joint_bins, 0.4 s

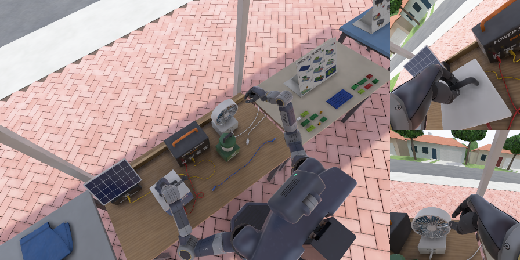R joints 49 66 -20 92 47 -90 34, 582 -364 369, 43 40 -81, 87 -43 25, 0, tips 15 35 125, 16 58 125, 6 43 74, -10 40 66, -22 39 60. L joints 50 66 -46 95 46 -98 18, 552 316 235, -1 2 -100, -100 -3 1, 0, tips 14 -40 123, 24 -53 126, 6 -50 124, -10 -42 56, -22 -42 50. Torso joints 551. Base. Camera 122 294 1426, 43 -25 -87, -67 -74 -13

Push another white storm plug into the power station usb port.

128 128 128 128 128 128 128 2 128 128 128 128 128 128 128 128 128 128 128 128 128 128 128 129 123 125 129 124 131 126 0 128 128 128 128 128 128 128 128 128 128 128 128 128 128 128 128 128 128 128
